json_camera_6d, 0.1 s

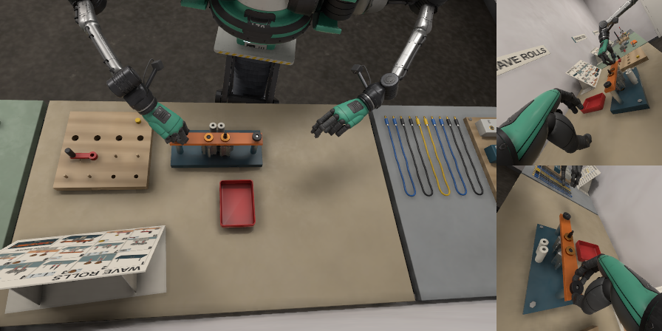R -219 -93 880, -8 38 92, 87 47 -12, 20, tips 11 28 124, 25 61 125, 4 64 125, -10 42 56, -22 42 51. L 228 -107 890, -50 57 65, 69 -19 70, 50, tips 15 -14 124, 24 -79 126, 6 -79 126, -10 -41 66, -22 -39 59. Base. Camera 924, 9 -40 -91
{"right": {"position": [-0.219, -0.093, 0.880], "rotation": [0.482, -0.795, 0.367, 0.873, 0.473, -0.122], "gripper": 0.020, "thumb": [0.011, 0.028, 0.124], "index": [0.025, 0.061, 0.125], "middle": [0.004, 0.064, 0.125], "ring": [-0.010, 0.042, 0.056], "little": [-0.022, 0.042, 0.051]}, "left": {"position": [0.228, -0.107, 0.890], "rotation": [-0.527, -0.796, 0.296, 0.686, -0.194, 0.701], "gripper": 0.050, "thumb": [0.015, -0.014, 0.124], "index": [0.024, -0.079, 0.126], "middle": [0.006, -0.079, 0.126], "ring": [-0.010, -0.041, 0.066], "little": [-0.022, -0.039, 0.059]}, "base": [0.000, 0.000, 0.000]}

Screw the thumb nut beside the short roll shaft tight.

{"right": {"position": [-0.219, -0.093, 0.880], "rotation": [0.490, -0.791, 0.367, 0.868, 0.480, -0.124], "gripper": 0.005, "thumb": [0.021, 0.048, 0.117], "index": [0.022, 0.053, 0.121], "middle": [0.005, 0.053, 0.121], "ring": [-0.010, 0.043, 0.056], "little": [-0.022, 0.042, 0.050]}, "left": {"position": [0.228, -0.107, 0.890], "rotation": [-0.527, -0.796, 0.296, 0.686, -0.194, 0.701], "gripper": 0.050, "thumb": [0.015, -0.014, 0.124], "index": [0.024, -0.080, 0.126], "middle": [0.006, -0.079, 0.126], "ring": [-0.010, -0.041, 0.066], "little": [-0.021, -0.039, 0.059]}, "base": [0.000, 0.000, 0.000]}
